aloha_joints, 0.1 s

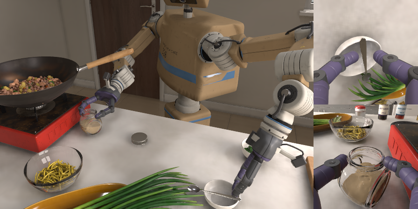R joints 62 -14 -81 70 12 -36 143, 516 239 68, 71 69 -14, 70 -72 0, 44, tips 0 -30 146, 0 30 146. L joints 49 121 -55 93 -51 25 -54, 274 687 56, 51 4 -86, 62 67 40, 19, tips 0 18 146, 0 -17 147. Torso joints 410. Camera 617 1011 514, -35 -80 -48, -91 40 0
[0.860, 2.112, -0.964, 1.630, -0.887, 0.440, -0.936, 0.15, 0.000, 0.018, 0.146, 0.000, -0.017, 0.147, 1.083, -0.238, -1.406, 1.228, 0.201, -0.632, 2.500, 0.35, 0.000, -0.030, 0.146, 0.000, 0.030, 0.146, 0.410]

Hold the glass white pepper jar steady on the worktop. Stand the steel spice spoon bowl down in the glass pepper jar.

[0.893, 2.088, -0.980, 1.663, -0.896, 0.373, -0.914, 0.14, 0.000, 0.017, 0.146, 0.000, -0.018, 0.147, 1.083, -0.238, -1.406, 1.228, 0.200, -0.633, 2.500, 0.23, 0.000, -0.019, 0.143, 0.000, 0.014, 0.142, 0.410]
